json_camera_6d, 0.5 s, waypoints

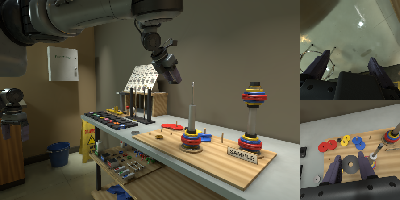R 110 -90 733, 52 66 55, 66 10 -74, 38. L -660 185 808, -1 99 12, 99 3 -15, 94. Base. Camera 309, 1 -99 -12
{"right": {"position": [0.110, -0.090, 0.733], "rotation": [0.544, -0.746, 0.385, 0.661, 0.098, -0.744], "gripper": 0.038}, "left": {"position": [-0.660, 0.185, 0.808], "rotation": [0.156, -0.113, 0.981, 0.988, 0.028, -0.154], "gripper": 0.094}, "base": [0.000, 0.000, 0.000]}

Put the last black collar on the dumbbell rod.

{"right": {"position": [0.186, -0.103, 0.693], "rotation": [0.546, -0.749, 0.376, 0.650, 0.096, -0.754], "gripper": 0.000}, "left": {"position": [-0.660, 0.186, 0.808], "rotation": [0.156, -0.113, 0.981, 0.988, 0.029, -0.154], "gripper": 0.094}, "base": [0.000, 0.000, 0.000]}
